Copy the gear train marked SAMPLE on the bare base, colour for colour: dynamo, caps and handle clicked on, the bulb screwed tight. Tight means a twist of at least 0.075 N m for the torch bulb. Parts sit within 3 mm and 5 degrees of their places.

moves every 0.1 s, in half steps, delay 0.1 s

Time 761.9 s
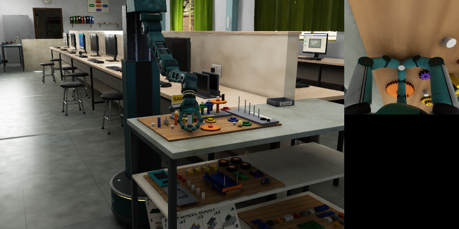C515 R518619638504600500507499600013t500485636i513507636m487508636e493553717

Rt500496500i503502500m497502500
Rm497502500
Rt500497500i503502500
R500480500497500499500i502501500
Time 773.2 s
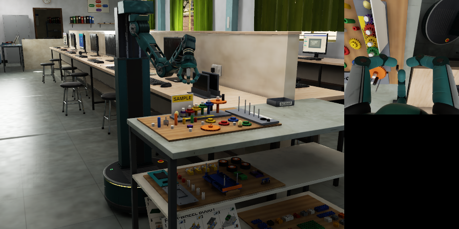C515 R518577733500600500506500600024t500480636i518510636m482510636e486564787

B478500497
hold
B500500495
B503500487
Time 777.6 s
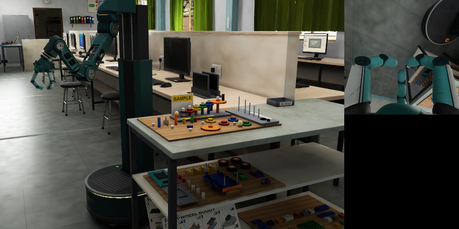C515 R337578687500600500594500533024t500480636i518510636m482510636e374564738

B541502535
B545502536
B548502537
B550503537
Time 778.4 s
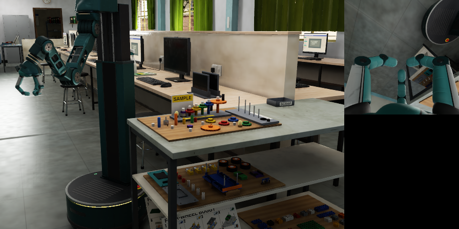C515 R336578643500600500586500551024t500480636i518510636m482510636e363564700

B564504542
B566504542
B568504541
B570504543
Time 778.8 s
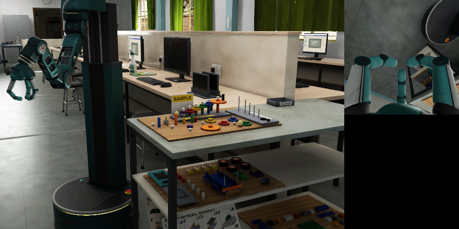C515 R340578614500600500579500561024t500480636i518510636m482510636e359564674

B572504544
B573504544
B575504546
B576504546
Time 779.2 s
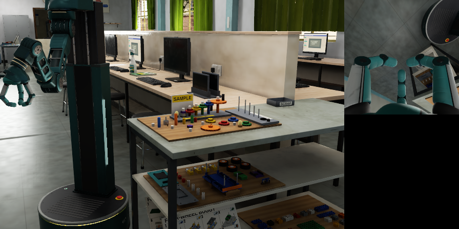C515 R347578583500600500570500571024t500480636i518510636m482510636e358564645

B577504548
B578504548
B579504549
B579504550
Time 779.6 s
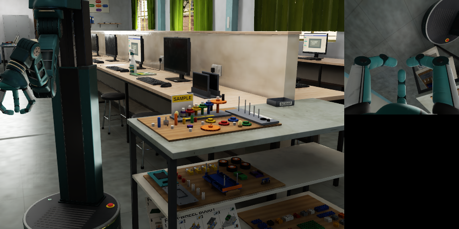C515 R359578551500600500559500581024t500480636i518510636m482510636e361564614

B580505551
B580505550
B581504549
B580504548
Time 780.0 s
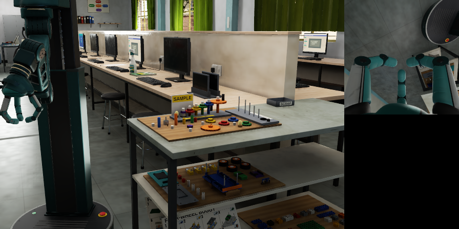C515 R377578520500600500546500589024t500480636i518510636m482510636e370564583

B581504550
B580504550
B580504549
B578504549
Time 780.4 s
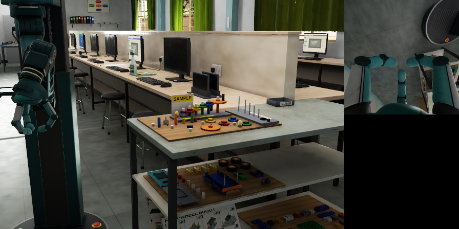C515 R400578492500600500533500595024t500480636i518510636m482510636e383564553

B578504548
B577504547
B576504545
B574503544
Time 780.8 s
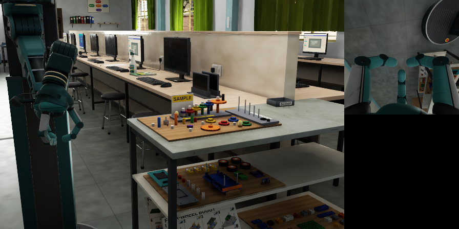C515 R425578469500600500518500598024t500480636i518510636m482510636e399564527

B573503543
B571503543
B569503542
B567503540
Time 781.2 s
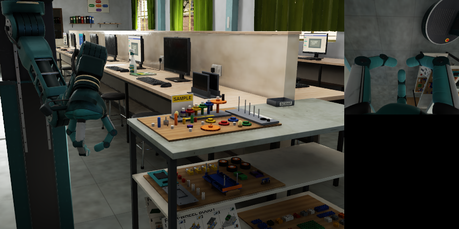C515 R451578451500600500505500600024t500480636i518510636m482510636e418564504

B565502539
B563502538
B560502537
B557502536
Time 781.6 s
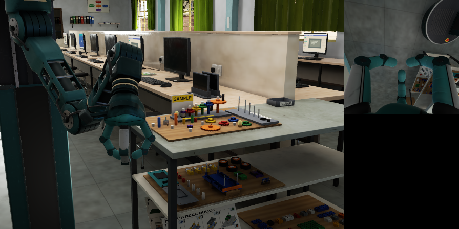C515 R476578437500600500493500600024t500480636i518510636m482510636e436564487

B555502533
B553501531
B550501529
B547501529
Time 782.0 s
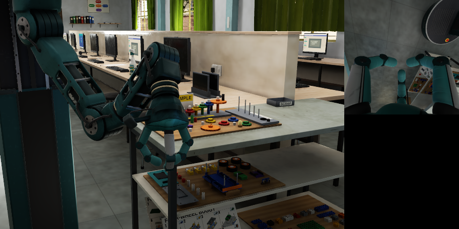C515 R497578428500600500484500599024t500480636i518510636m482510636e453564474

B544501528
B541501525
B537501523
B533501521
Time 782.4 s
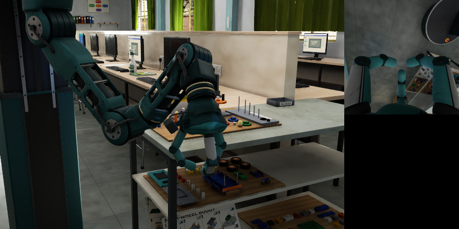C515 R515578423500600500476500597024t500480636i518510636m482510636e468564465

B531500518
R497498499 B528500516
B524500515
B520500514
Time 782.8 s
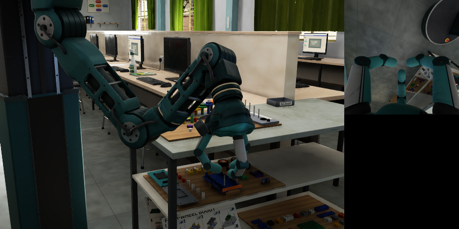C515 R527578420500600500471500596024t500480636i518510636m482510636e478564460

B516500511
B512500509
B509500507
B506500505
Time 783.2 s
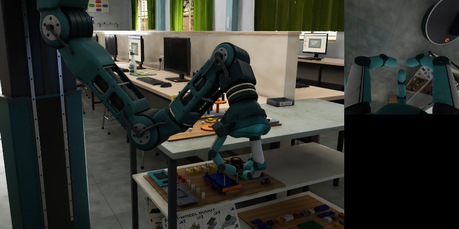C515 R532578419500600500469500595024t500480636i518510636m482510636e482564457

hold
hold
hold
B501500500
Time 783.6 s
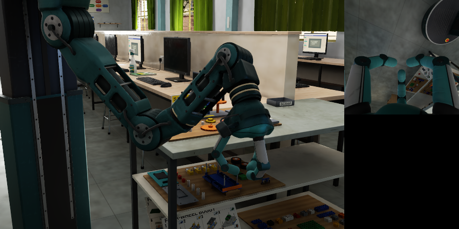C515 R533578419500600500469500595024t500480636i518510636m482510636e483564457

B503500503
B508500508
B513500515
B518500520
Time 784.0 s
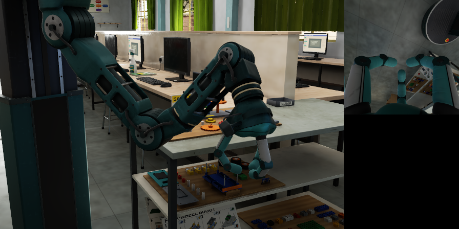C515 R537577420500600500467500594024t500480636i518510636m482510636e486564456

B523501525
B528501531
R503500501 B533501535
B538501539
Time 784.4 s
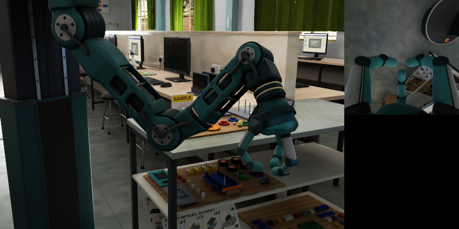C515 R551578423500600500459500591024t500480636i518510636m482510636e497564455

B542502546
B546502552
R501502502 B550502556
B555503560
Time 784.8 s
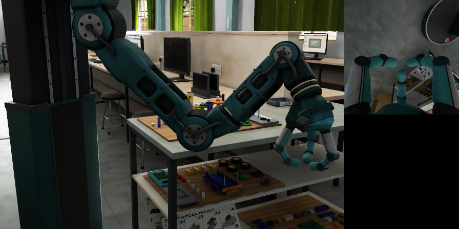C515 R574577431500600500446500584024t500480636i518510636m482510636e517564455

R503502501 B558503565
B561504569
B564504571
B567505575
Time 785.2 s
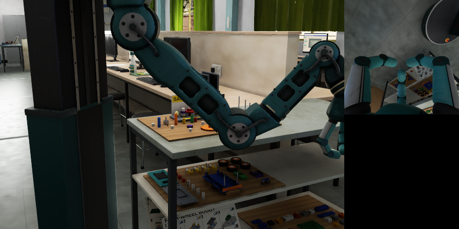C515 R604578447500600500431500572024t500480636i518510636m482510636e542564460

B570505577
B572506580
B574506582
B576506584
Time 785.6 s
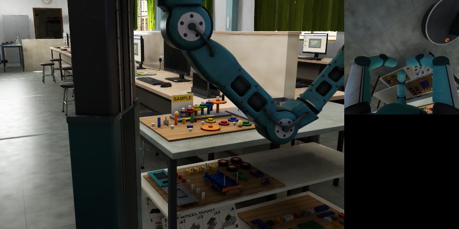C515 R633578473500600500416500554024t500480636i518510636m482510636e570564471

R499500503 B577506584
B578507586
B578507587
B579507587
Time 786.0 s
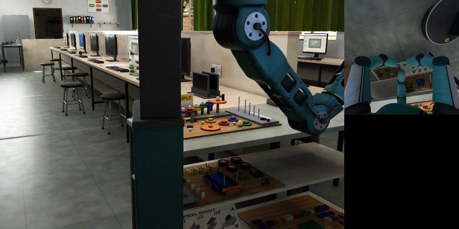C515 R657578508500600500405500531024t500480636i518510636m482510636e597564491

R499500503 B578507585
B577507585
B577507584
B577507584
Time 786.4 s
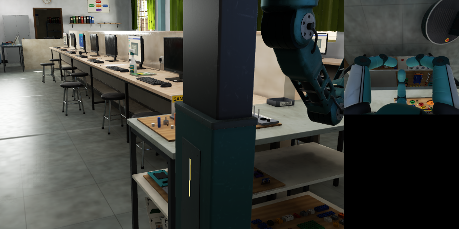C515 R672578549500600500400500506024t500480636i518510636m482510636e618564516

B575507582
B573506579
B571506576
B569505573
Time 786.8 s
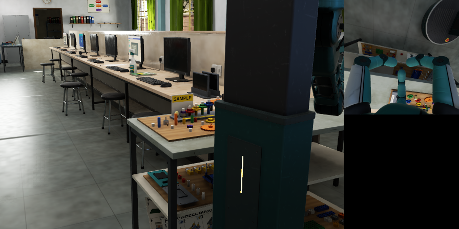C515 R676578590500600500402500482024t500480636i518510636m482510636e632564545

B566505570
B563504566
B560504564
B556504559
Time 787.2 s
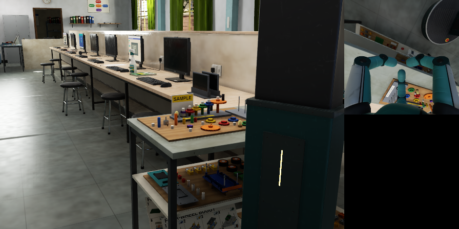C515 R672578625500600500407500462024t500480636i518510636m482510636e638564572

B552503555
R499498498 B548503549
B544502545
B540502541
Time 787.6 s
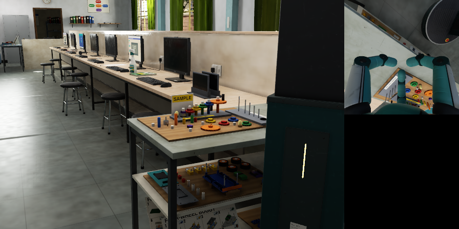C515 R663578651500600500415500448024t500480636i518510636m482510636e638564593

B536501535
B532501530
R501500497 B527501525
B521501520
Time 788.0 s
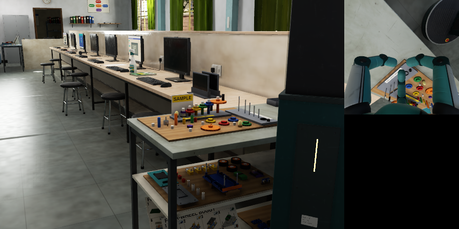C515 R656578667500600500421500439024t500480636i518510636m482510636e637564607

B516500514
R501496497 B511500510
B506500507
hold
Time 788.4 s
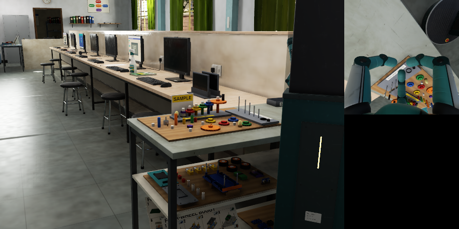C515 R654578673500600500423500437024t500480636i518510636m482510636e637564612

R499500498
hold
hold
hold
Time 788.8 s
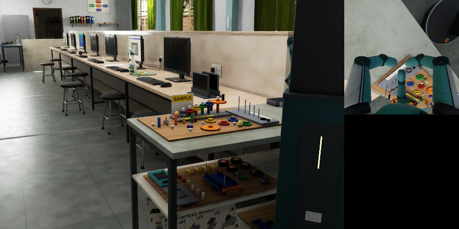C515 R654578673500600500423500437024t500480636i518510636m482510636e637564612

hold
hold
hold
B501500502
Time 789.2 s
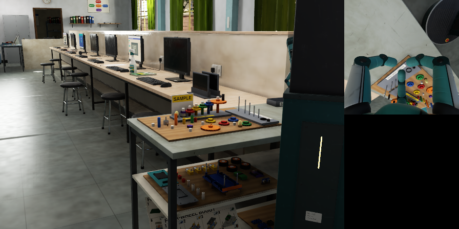C515 R654578673500600500423500436024t500480636i518510636m482510636e636564612

B503500509
B505500520
B508500532
R497500502 B512500543
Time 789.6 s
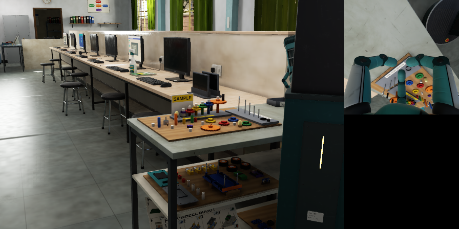C515 R647578676500600500426500432024t500480636i518510636m482510636e633564614

B515501552
B517501560
B519501567
B521501574
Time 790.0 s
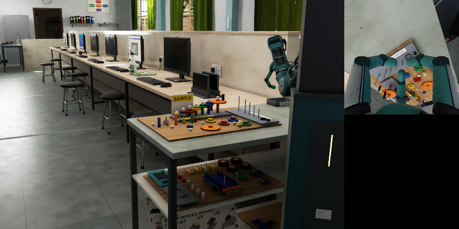C515 R624578684500600500439500421024t500480636i518510636m482510636e621564622

R497500499 B522501578
B522502582
B522502583
B522502581
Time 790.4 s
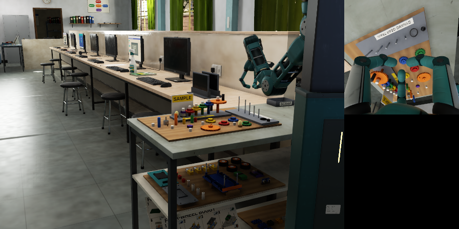C515 R592578689500600500459500409024t500480636i518510636m482510636e604564627

B521502577
B520502574
B519501568
B517501561
